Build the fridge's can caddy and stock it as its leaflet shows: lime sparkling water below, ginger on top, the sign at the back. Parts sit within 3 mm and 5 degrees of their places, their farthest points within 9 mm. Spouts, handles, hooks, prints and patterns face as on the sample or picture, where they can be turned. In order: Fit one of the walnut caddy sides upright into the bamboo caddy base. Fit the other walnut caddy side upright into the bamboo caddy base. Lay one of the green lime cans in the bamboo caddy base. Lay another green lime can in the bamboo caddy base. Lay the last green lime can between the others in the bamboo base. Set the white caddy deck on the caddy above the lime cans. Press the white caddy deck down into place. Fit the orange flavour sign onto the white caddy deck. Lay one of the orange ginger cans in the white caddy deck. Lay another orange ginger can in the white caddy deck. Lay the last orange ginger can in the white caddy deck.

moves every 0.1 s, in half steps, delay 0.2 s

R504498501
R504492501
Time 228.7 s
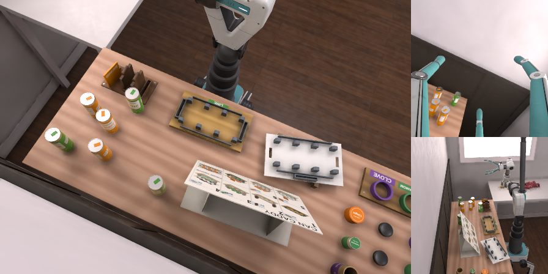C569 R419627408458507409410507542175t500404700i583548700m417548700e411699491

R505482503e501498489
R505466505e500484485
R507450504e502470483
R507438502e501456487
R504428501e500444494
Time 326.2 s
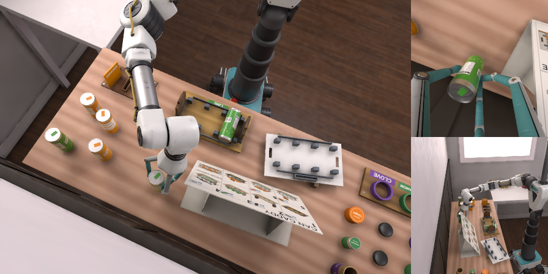C569 R483722295480594472585503448031t500446700i505503696m495503696e467656399

R519486534511462510500
R517490535511460510500
R517490535511458510500
R515492535511456510500
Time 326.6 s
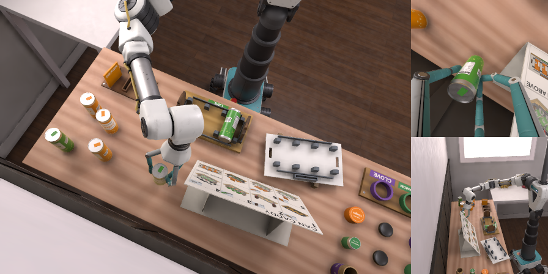C569 R486720300481595473595510469031t500446700i505503696m495503696e464655402

R516492537511456510500
R515492535511456512500
R515492535511456512500
R515492535511456512500
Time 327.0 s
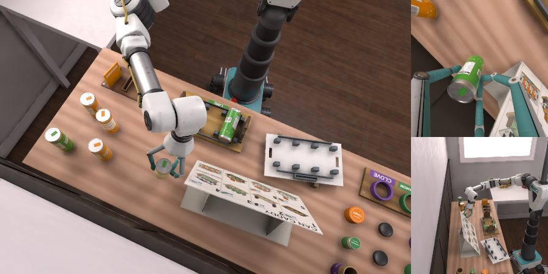C569 R488719307483595474598517496031t500446700i505503696m495503696e461654405

R513492536511456510500
R511492536511456510500e482484517
R511490536511456510500
R509490535511456512500
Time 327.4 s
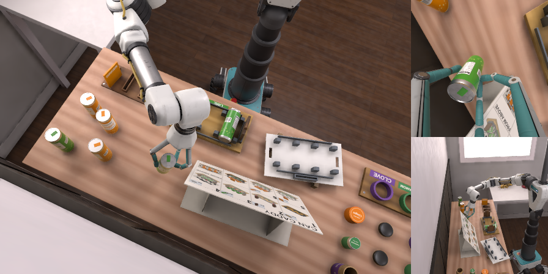C569 R490719313483596476595522523031t500446700i505503696m495503696e458652408

R509490535511456510500
R509492535511456510500
R509492535509456510500
R509490535509456512500
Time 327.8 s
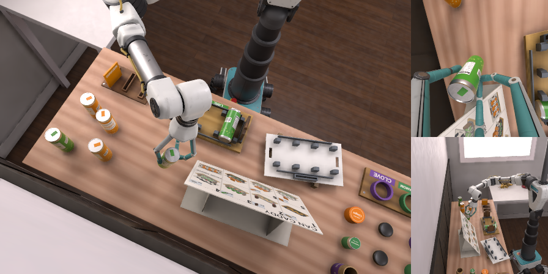C569 R491718318484596477583525549031t500447700i505503696m495503696e456650411

R508490533509456512500
R508490531511456512500
R506490532511456510500
R508490531511456510500
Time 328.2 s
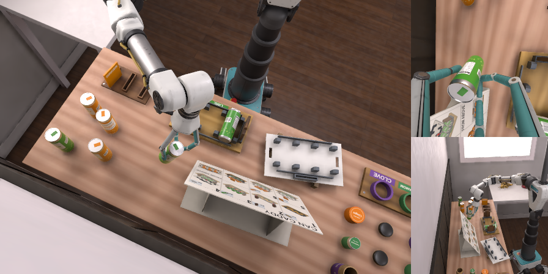C569 R492717324483596479565527571031t500447700i505503696m495503696e454648413

R506490533511458510500
R506490532511458510500
R505488530509456512500
R505488530509456510500
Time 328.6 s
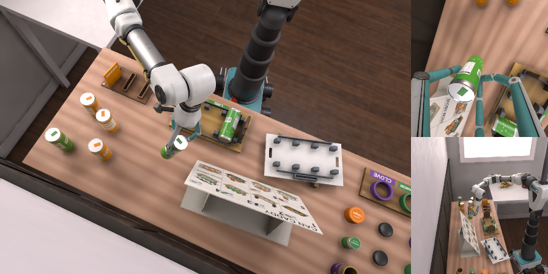C569 R492716330483597481543525587031t500447700i505503696m495503696e452647415

R505488530509456510500
R505490530511456510500
R505490528511456512500
R506488525511456512500
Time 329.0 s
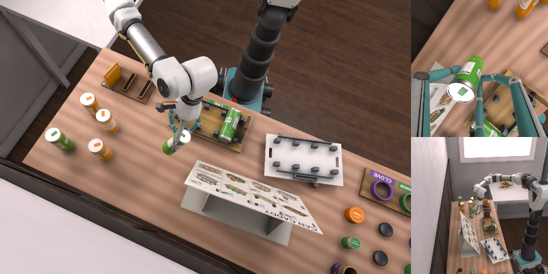C569 R493715334482597481517522596031t500447700i505503696m495503696e450645417

R504488526509456510500
R504486526509456510500
R504488526509456510500
R506488523511456512500
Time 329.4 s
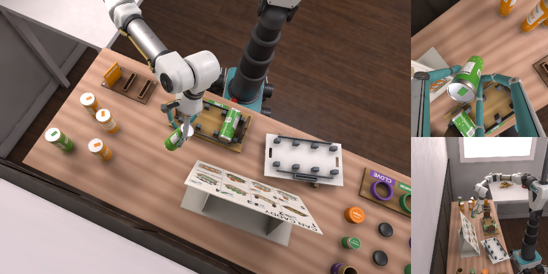C569 R493713339481597482489516598031t500447700i505503696m495503696e449643419

R506488523511456510500
R505488521511456510500
R506486523509456510500
R508486523509456510500e496484507
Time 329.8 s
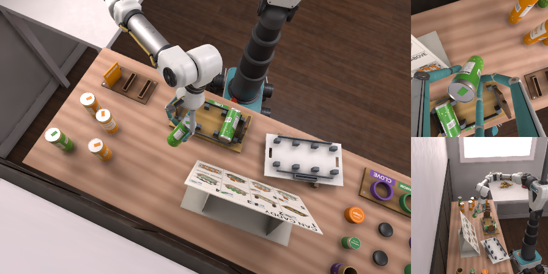C569 R493712342480596483463508592031t500446700i505503696m495503696e448641420

R507488521511458512500e492482508
R507488521511458510500
R507488519511456510500
R507486519509456510500
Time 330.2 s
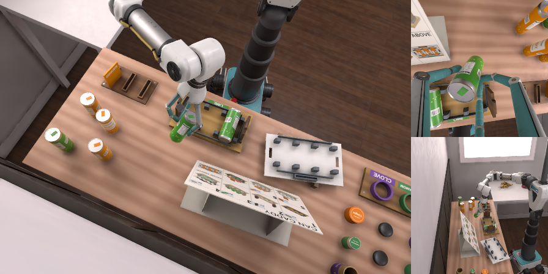C569 R494710346478596483439500580031t500446700i505503696m495503696e447639421

R509486518509456510500
R511488518509456510500
R511488518511456510500
R511490518511458510500
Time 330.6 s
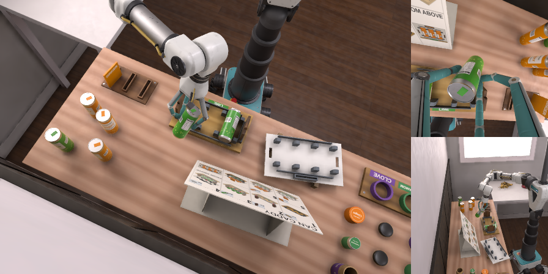C569 R495709349477596483421491560031t500446700i505503696m495503696e447637421

R511490518511458510500
R513490519509460510500
R514492521508464508500
R517498525506468509500
